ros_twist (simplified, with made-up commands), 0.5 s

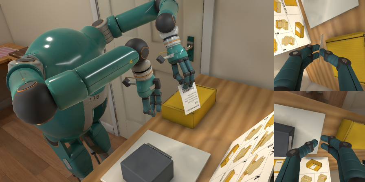R 447 -100 1035, 10 18 -98, -6 98 17, 6, tips 0 -12 146, 12 11 147, -12 11 146. L 519 38 1074, 41 -27 -87, -73 48 -49, 0, tips 0 8 144, 12 -6 146, -12 -5 146. Base. Camera 719 -694 1503, -42 75 -51, 89 44 -9

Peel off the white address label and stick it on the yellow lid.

right_twist: {linear: {x: 0.042, y: 0.183, z: -0.024}, angular: {x: 0.03, y: 0.05, z: 0.02}}
right_gripper: {position: 0.006}
right_thumb: {thumb_x: 0.000, thumb_y: 0.000, thumb_z: 0.000}
right_index: {index_x: 0.000, index_y: 0.000, index_z: 0.000}
right_middle: {middle_x: 0.000, middle_y: 0.000, middle_z: 0.000}
left_twist: {linear: {x: 0.009, y: 0.158, z: -0.011}, angular: {x: -0.08, y: -0.27, z: 0.69}}
left_gripper: {position: 0.000}
left_thumb: {thumb_x: 0.000, thumb_y: 0.000, thumb_z: 0.000}
left_index: {index_x: 0.000, index_y: 0.000, index_z: 0.000}
left_middle: {middle_x: 0.000, middle_y: 0.000, middle_z: 0.000}
cmd_vel: {linear: {x: 0.000, y: 0.000}, angular: {z: 0.000}}
